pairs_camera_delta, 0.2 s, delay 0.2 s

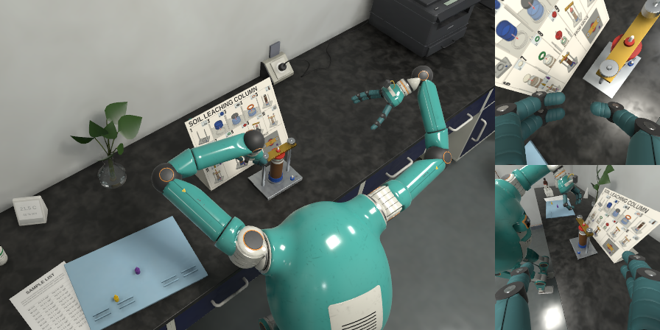R 429 -191 1917, -81 53 24, -32 -75 58, 126, tips 0 -75 146, 12 74 147, -12 74 147. L 3 -20 1902, -7 24 97, 92 39 -3, 32, tips 0 25 129, 12 -24 131, -12 -24 131. Base. Camera 2467, 2 -65 -76

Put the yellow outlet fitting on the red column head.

R: position x=+0 y=+0 z=+0 rotation rx=+0.0 ry=+0.1 rz=-0.1 | L: position x=-85 y=+49 z=-29 rotation rx=+3.7 ry=-5.5 rz=-5.9 thumb thumb_x=+0 thumb_y=+0 thumb_z=+0 index index_x=+0 index_y=-1 index_z=+0 middle middle_x=+0 middle_y=+0 middle_z=+0 | base forward=+0 left=+0 turn_left=+0.0
